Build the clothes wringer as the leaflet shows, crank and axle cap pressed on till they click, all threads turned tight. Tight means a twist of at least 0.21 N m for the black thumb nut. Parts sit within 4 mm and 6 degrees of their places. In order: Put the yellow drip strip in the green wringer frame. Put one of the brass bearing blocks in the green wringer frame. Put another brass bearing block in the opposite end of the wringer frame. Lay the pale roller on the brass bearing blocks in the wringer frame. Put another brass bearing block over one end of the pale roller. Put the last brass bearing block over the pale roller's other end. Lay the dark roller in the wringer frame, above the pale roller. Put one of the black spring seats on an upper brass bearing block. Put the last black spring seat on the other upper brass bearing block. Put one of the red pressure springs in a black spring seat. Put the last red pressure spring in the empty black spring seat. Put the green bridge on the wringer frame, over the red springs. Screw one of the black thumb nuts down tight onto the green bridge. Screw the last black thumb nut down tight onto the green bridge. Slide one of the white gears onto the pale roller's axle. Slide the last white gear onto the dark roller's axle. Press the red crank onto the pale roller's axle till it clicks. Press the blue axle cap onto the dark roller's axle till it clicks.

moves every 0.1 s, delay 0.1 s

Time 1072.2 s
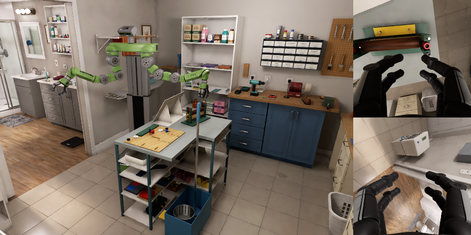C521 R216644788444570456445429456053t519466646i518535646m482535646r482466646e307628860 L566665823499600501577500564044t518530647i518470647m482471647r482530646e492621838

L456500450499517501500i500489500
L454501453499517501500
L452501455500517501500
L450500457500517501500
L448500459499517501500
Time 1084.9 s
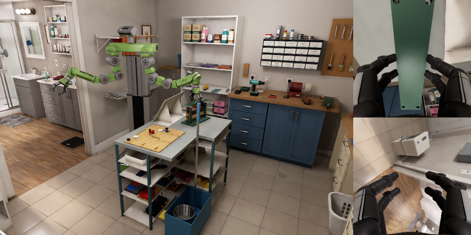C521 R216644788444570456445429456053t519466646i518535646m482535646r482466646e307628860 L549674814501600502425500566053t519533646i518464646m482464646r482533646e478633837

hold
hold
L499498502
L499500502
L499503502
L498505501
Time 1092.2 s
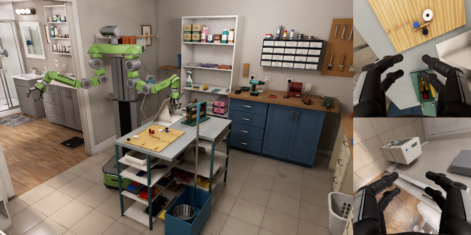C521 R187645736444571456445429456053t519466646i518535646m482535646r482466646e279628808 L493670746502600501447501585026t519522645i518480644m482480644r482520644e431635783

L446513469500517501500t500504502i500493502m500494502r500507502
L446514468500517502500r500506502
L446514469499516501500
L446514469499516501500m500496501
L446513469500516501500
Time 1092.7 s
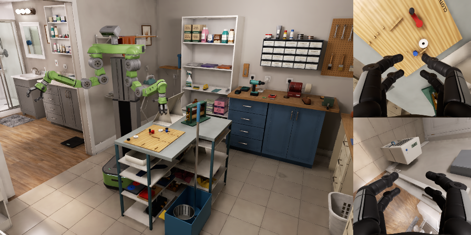C521 R187645737444571456445429456053t519466646i518535646m482535646r482466646e279628808 L465677729502600500474500597036t519526647i518474646m482475646r482526647e416642783

L446513469500516502500
L446513469499516502500
L446513469499517501500
L446513469500517501500
L446513469500516501500
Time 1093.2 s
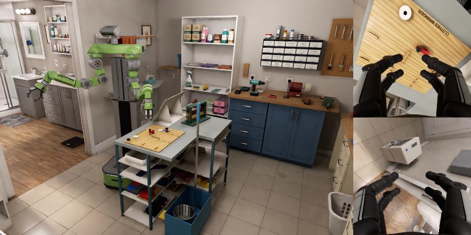C521 R187644737444571456445429456053t519466646i518535646m482535646r482466646e279628808 L437684713502600501503499600037t519526647i518474646m482474647r482526647e408647779

L447513469499516501500
L447513469499516501500
L449512470499516502500
L453511472499514502500
L465508479499511501500
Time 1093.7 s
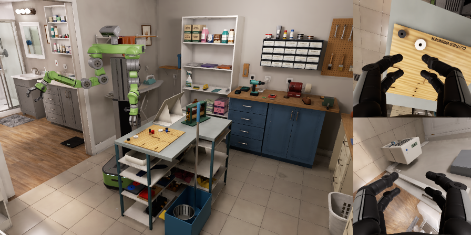C521 R187645737444571456445429456053t519466646i518535646m482535646r482466646e279628809 L411691697501600500531499595037t519526647i518474646m482474647r482526647e402649770

L477504487499507501500
L490501494
hold
L501499501
L501499501500500500500
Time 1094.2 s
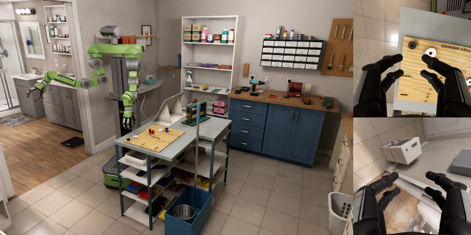C521 R187645737444571456445429456053t519466646i518535646m482535646r482466646e279628809 L404692693500600500537500593037t519526647i518474646m482474647r482526647e400649767

hold
hold
hold
hold
L502499501
hold
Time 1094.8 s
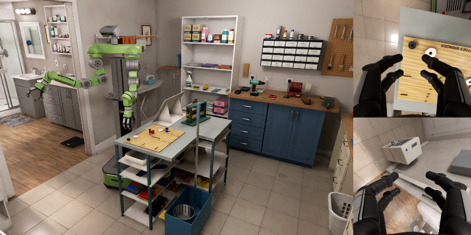C521 R187645737444571456445429456053t519466646i518535646m482535646r482466646e279628809 L404692693500600500537500593037t519526647i518474646m482474647r482526647e400649767

L502500500
hold
Le499480505
hold
R501501501 L500501502
R501508501e500508499 L500508502e500509500
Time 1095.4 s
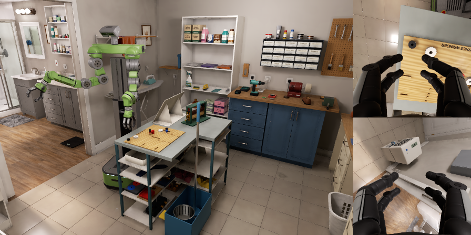C521 R187645737444571456445429456053t519466646i518535646m482535646r482466646e279628809 L405692692500600500537500593037t519526647i518474646m482474647r482526647e401649767

R501517501e500517499 L500517501e500517499
R501524501e500523500 L501524501e500523499
R500525501e500524500 L501526500e500524500
R500525501e500525500 L501526501e500525500
R501523501e499524499 L500523501e500524499
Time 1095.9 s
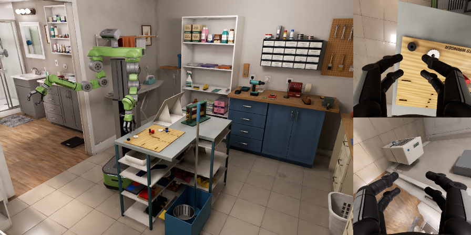C521 R187655737444571456445429456053t519466646i518535646m482535646r482466646e279639809 L405703693500600500537500593037t519526647i518474646m482474647r482526647e401660767

R501516501e499521499 L500516501e500521499
R501508501e498513498 L500508501e500512498
hold
hold
hold
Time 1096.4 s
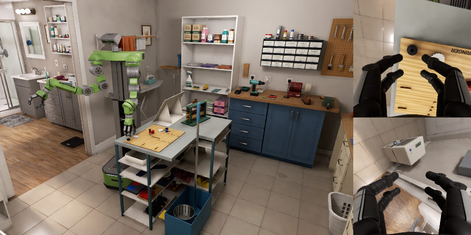C521 R187661736444570456445429456053t519466646i518535646m482535646r482466646e279645808 L405709693500600500537500593037t519526647i518474646m482474647r482526647e401666767

hold
L500504501
L500509501
L499516501
L499521501
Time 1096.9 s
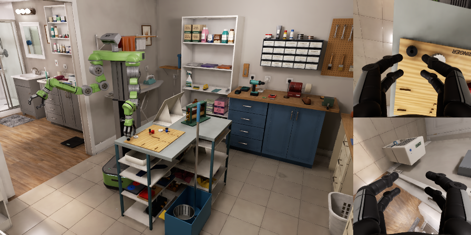C521 R187661737444571456445429456053t519466646i518535646m482535646r482466646e279645808 L404713693500600500537500593037t519526647i518474646m482474647r482526647e400667768

L500522501
L500518501
L500512501
L501506500
L501502501
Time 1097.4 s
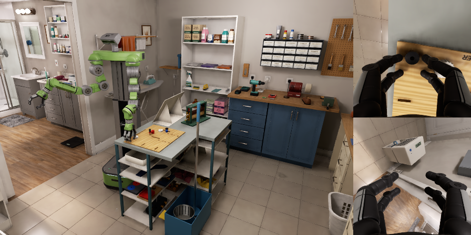C521 R187661736444571456445429456053t519466646i518535646m482535646r482466646e279645808 L404721693500600500537500593037t519526647i518474646m482474647r482526647e400670769

Lt500497500i500502501m500503500r500497500
Lt500495500i500504501m500505500r500495500
Lt500495500m500505500r500495500
Lt500495500i500506500m500505500r500495500
Lt500495500i500506500m500505500r500495500
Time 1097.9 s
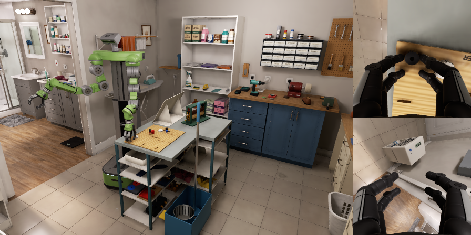C521 R187661737444571456445429456053t519466646i518535646m482535646r482466646e279645808 L404721693500600500537500593027t519521647i518478647m482479647r482521647e400670769

Lt500495500i500506500m500505500r500495500
Lt499500500i500501500m500505500r500495500
Lt500500499i500501499m500505500r500495500
Lm500505500r500495500
Lm500505500r500495500
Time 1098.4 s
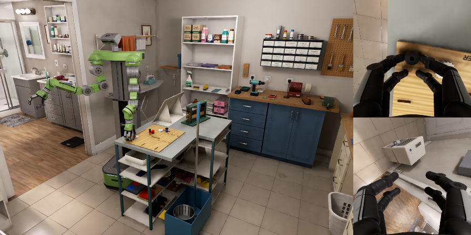C521 R187661737444571456445429456053t519466646i518535646m482535646r482466646e279645808 L404721693500600500537500593026t519520647i518479647m482486647r482514647e400670769

Lm500505500r500495500
Lm500505500r500495500
Lm500506500r500494500
Lm500506500r500494500
Lt500496499i500507498m500505498r500495498
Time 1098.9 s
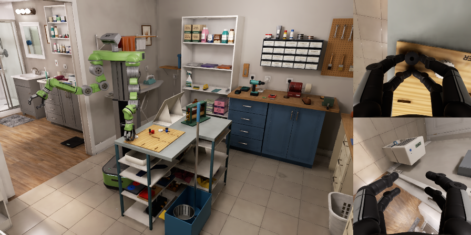C521 R187661737444571456445429456053t519466646i518535646m482535646r482466646e279645808 L404721693500600500537500593026t519520647i518478647m482493647r482507647e400670769

Lt500490497i500516495m500512493r500488493
Lt500484494i500524491m500520488r500480488
Lt500484493i500523490m500520488r500480488
Lt500483493i500523490m500521488r500479488
L500497501
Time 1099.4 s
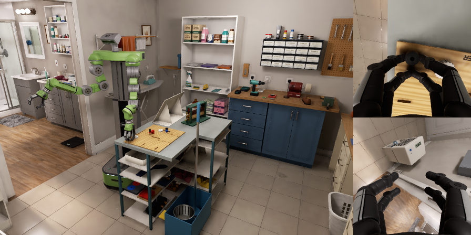C521 R187661736444571456445429456053t519466646i518535646m482535646r482466646e279645808 L404721693500600500537500593021t519518646i518481646m482495645r482505645e400670769

L500494501
L500487500r500480489
L502480502
L508475506500498500500
L516473513500494500500
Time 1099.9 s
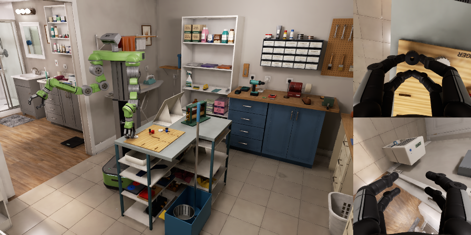C521 R187661736444571456445429456053t519466646i518535646m482535646r482466646e279645809 L405715693500600500536500593021t519518646i518481646m482495645r482505645e400669768

L530475523500489500500
L542479533500484500500
L550482539501482500500
L552483541501481500500
L553484542501480500500
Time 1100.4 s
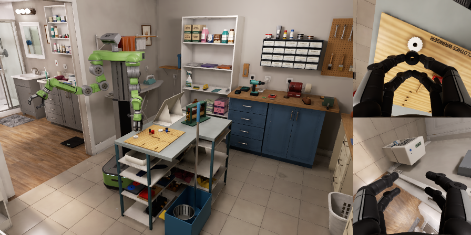C521 R187661737444571456445429456053t519466646i518535646m482535646r482466646e279645809 L426703710500600499510501600021t519518646i518481646m482495645r482505645e405666780

L553484542501480500500
L553484542501480500500
R500499501 L553483541501480500500
L553484542501480500500
L554483542501480499500
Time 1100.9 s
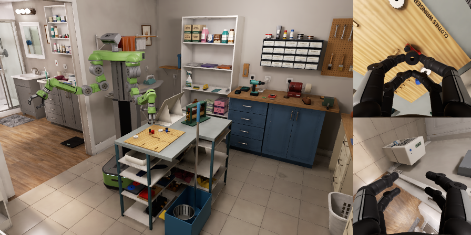C521 R187661737444571456445429456053t519466646i518535646m482535646r482466646e279645808 L452694731499600499475501597021t519518646i518481646m482495645r482505645e409660788

L553484542501481499500
L553483542501481499500
L553484542501480500500
L554483542501480500500
L554483542501480499500
